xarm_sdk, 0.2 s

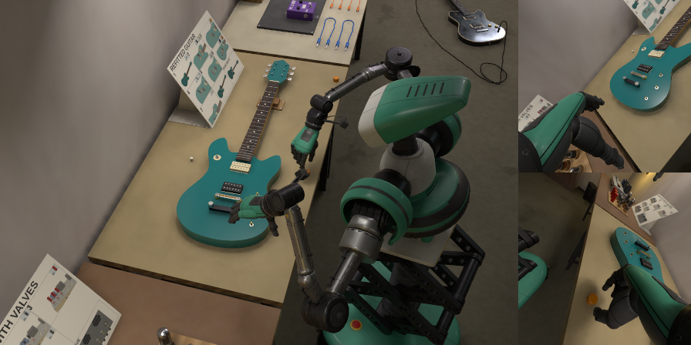R 426 -27 53, 0 -1 -100, 4 100 -1, 22, tips 15 21 124, 15 72 125, 6 43 75, -10 41 66, -21 40 60. L 337 416 258, 0 0 -100, -100 0 0, 96, tips 15 12 123, 21 -106 124, 4 -106 125, -13 -107 122, -28 -104 102. Base. Camera -168 1114 1400, 39 -55 -74, -83 -55 -3
right.set_servo_cartesian([425.6, -26.7, 52.8, -179.3, 0.2, 177.7])
right.set_gripper_position(193)
right.move_thumb(15.0, 21.0, 124.1)
right.move_index(15.2, 72.2, 125.1)
right.move_middle(6.1, 43.5, 74.5)
right.move_ring(-9.7, 40.6, 65.6)
right.move_little(-21.1, 39.6, 59.6)
left.set_servo_cartesian([337.0, 415.5, 258.1, 180.0, 0.0, -90.0])
left.set_gripper_position(850)
left.move_thumb(15.0, 12.0, 123.1)
left.move_index(21.1, -105.7, 124.2)
left.move_middle(4.0, -106.2, 125.3)
left.move_ring(-12.5, -106.9, 121.5)
left.move_little(-28.2, -104.4, 102.2)
base.move(0.0, 0.0, 0.0)

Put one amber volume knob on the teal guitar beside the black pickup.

right.set_servo_cartesian([423.9, -24.3, 44.4, -179.2, 0.2, 177.7])
right.set_gripper_position(192)
right.move_thumb(14.8, 20.7, 124.1)
right.move_index(15.0, 72.4, 125.1)
right.move_ring(-9.8, 40.5, 64.7)
right.move_little(-21.0, 39.6, 59.1)
left.set_servo_cartesian([337.1, 415.5, 258.2, 180.0, 0.0, -90.0])
base.move(-0.2, 0.0, 0.0)
